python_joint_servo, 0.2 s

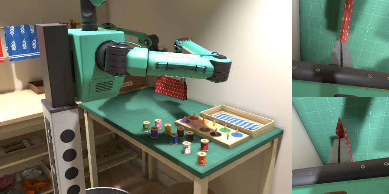R joints 82 31 -79 109 -101 88 -21, 556 -54 991, 14 15 -98, -98 -12 -16, 2. L joints 99 46 -100 119 -93 74 -11, 532 155 989, 17 -13 -98, -98 -12 -15, 2. Torso joints 631. Base. Camera -410 -1254 1395, 49 81 -31, 85 -52 -2
right.servo_j([1.429, 0.539, -1.387, 1.903, -1.762, 1.537, -0.359])
right.gripper.move(0.002)
left.servo_j([1.726, 0.805, -1.745, 2.069, -1.630, 1.287, -0.190])
left.gripper.move(0.002)
torso.move(0.631)
base.move(0.000, 0.000, 0.000)

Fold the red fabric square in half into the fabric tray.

right.servo_j([1.431, 0.621, -1.376, 1.883, -1.765, 1.516, -0.462])
right.gripper.move(0.000)
left.servo_j([1.725, 0.684, -1.739, 1.984, -1.651, 1.280, -0.154])
left.gripper.move(0.001)
torso.move(0.630)
